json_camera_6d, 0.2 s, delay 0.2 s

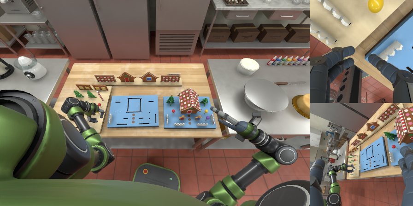R 285 52 582, -57 -45 69, 60 35 72, 126, tips 0 -75 146, 12 74 147, -12 74 147. L -402 109 924, 2 58 82, 80 -50 33, 23, tips 0 21 145, 12 -20 146, -12 -20 146. Base. Camera 1795, 0 -51 -86
{"right": {"position": [0.285, 0.052, 0.582], "rotation": [0.567, -0.821, -0.069, 0.598, 0.353, 0.720], "gripper": 0.126, "thumb": [0.000, -0.075, 0.146], "index": [0.012, 0.074, 0.147], "middle": [-0.012, 0.074, 0.147]}, "left": {"position": [-0.402, 0.109, 0.924], "rotation": [-0.594, -0.649, 0.475, 0.804, -0.496, 0.327], "gripper": 0.023, "thumb": [0.000, 0.021, 0.145], "index": [0.012, -0.020, 0.146], "middle": [-0.012, -0.020, 0.146]}, "base": [0.000, 0.000, 0.000]}

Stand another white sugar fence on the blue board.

{"right": {"position": [0.285, 0.052, 0.582], "rotation": [0.567, -0.821, -0.069, 0.599, 0.353, 0.719], "gripper": 0.126, "thumb": [0.000, -0.075, 0.146], "index": [0.012, 0.074, 0.147], "middle": [-0.012, 0.074, 0.147]}, "left": {"position": [-0.461, 0.133, 0.912], "rotation": [-0.917, -0.255, 0.306, 0.384, -0.769, 0.511], "gripper": 0.023, "thumb": [0.000, 0.022, 0.145], "index": [0.012, -0.020, 0.146], "middle": [-0.012, -0.019, 0.146]}, "base": [0.000, 0.000, 0.000]}
